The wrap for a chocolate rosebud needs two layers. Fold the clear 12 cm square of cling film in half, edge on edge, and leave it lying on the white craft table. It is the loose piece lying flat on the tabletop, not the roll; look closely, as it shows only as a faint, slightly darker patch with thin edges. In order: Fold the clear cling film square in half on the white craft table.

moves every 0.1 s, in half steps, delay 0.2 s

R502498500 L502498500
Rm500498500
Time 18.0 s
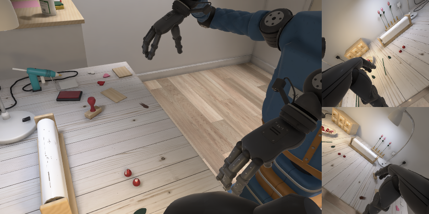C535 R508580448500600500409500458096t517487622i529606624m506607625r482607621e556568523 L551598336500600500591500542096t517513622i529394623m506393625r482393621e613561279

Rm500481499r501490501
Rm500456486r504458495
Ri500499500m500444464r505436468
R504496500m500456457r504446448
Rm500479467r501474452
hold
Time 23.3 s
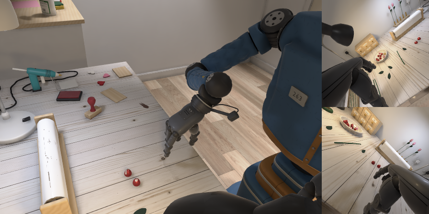C535 R520629384495600507410498456053t517499623i528593625m506544575r487540567e542609465 L567589305500600500591500542096t517513622i529394623m506393625r482393621e648558266

hold
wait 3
R512496483511502507500e492490465
R522494466521504512500
R527494457524504517500
R527502459526502517500
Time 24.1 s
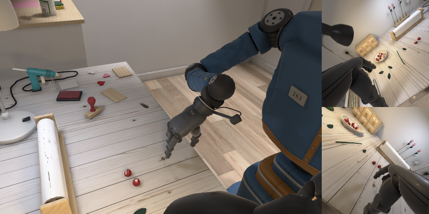C535 R521629381492599512410498456053t517499623i528593625m506544575r487540567e541608462 L567589306500600500591500542096t517513622i529394623m506393625r482393621e648558266

R526510463526502515500e486466426
R524518469524502515500e465422434
R517522476524502515500e465408436
R512524483524502515500e482420433
R512526487524502515500e495436435
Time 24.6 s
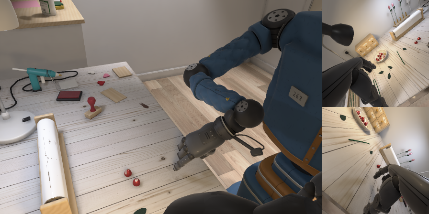C535 R527631372478591536410494457053t517499623i528593625m506544575r487540567e537598441 L567589305500600500591500542096t517513622i529394623m506393625r482393621e648558266

R507520491522500515500e505450440
R504508496513500508500e506472464
R502500502
R500498504500500500500
hold
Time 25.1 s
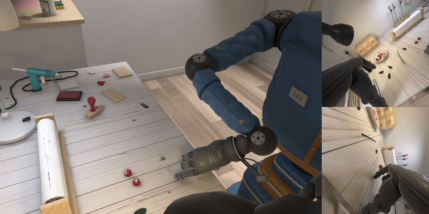C535 R529636369468580552410492457053t517499623i528593625m506544575r487540567e536583426 L567589305500600500591500542096t517513622i529394623m506393625r482393621e648558266

R502498500
R504498498
R504498498t500497500i500503500
R504498496t500495500i501505500
R507496495t500497500i500502500
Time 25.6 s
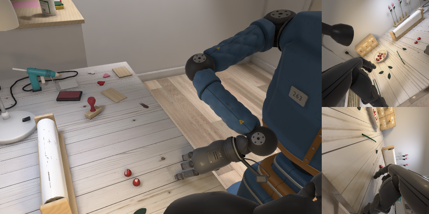C535 R529636369468579552410492457053t517499623i528593625m506544575r487540567e536583426 L567589305500600500591500542096t517513622i529394623m506393625r482393621e648558266

R509496491t500494500i501506500
R509496489t500492498i501508498
R512496487e508494481
R514494484t500496499e508490481
R514482484495500495500e503490488
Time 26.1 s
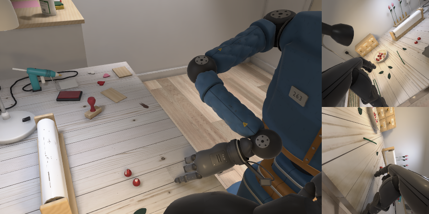C535 R531636366469579552410492457066t517490623i529603624m506544575r487540567e538583423 L567589305500600500591500542096t517513622i529394623m506393625r482393621e648558266

R512468487487500492500e494486503
R506448501479500488500e475464525
R500432518474500485500e460440548
R494426536470500482500e454428569
R490428547470500482500e456426587
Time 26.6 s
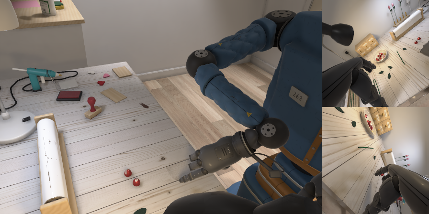C535 R533628363474587542409494458071t517487622i529605623m506544575r487540567e536578423 L567589305500600500591500542096t517513622i529394623m506393625r482393621e648558266

R490434555472500483500e465430595
R490442555472500483500e474448602
R490454549474500483500
R491466541478500485500
R495482524
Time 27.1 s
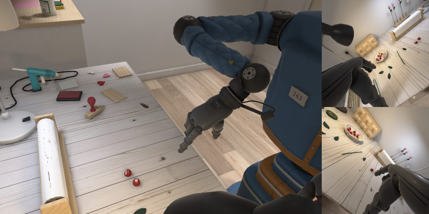C535 R531612375489598516409496459071t517487622i529605623m506544575r487540567e526560446 L567589305500600500591500542096t517513622i529394623m506393625r482393621e648557266

R499494508496500498500
hold
hold
hold
hold
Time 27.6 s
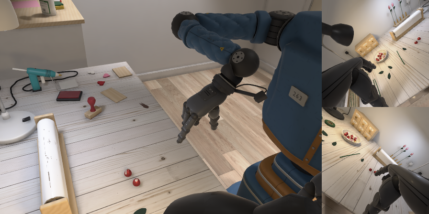C535 R530609379494600508409498459071t517487622i529605623m506544575r487540567e525560458 L567589305500600500591500542096t517513622i529394623m506393625r482393621e648558266

hold
hold
hold
hold
hold
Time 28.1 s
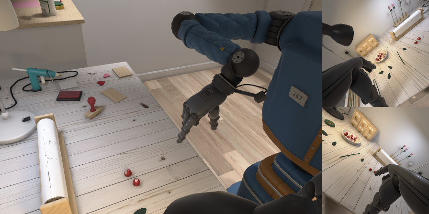C535 R530609379494599508409498459071t517487622i529605623m506544575r487540567e525560458 L567589305500600500591500542096t517513622i529394623m506393625r482393621e648558266

hold
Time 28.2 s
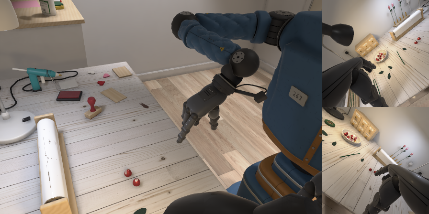C535 R530609379494599508409498459071t517487622i529605623m506544575r487540567e525560458 L567589305500600500591500542096t517513622i529394623m506393625r482393621e648558266

hold
hold
hold
hold
hold
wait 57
done
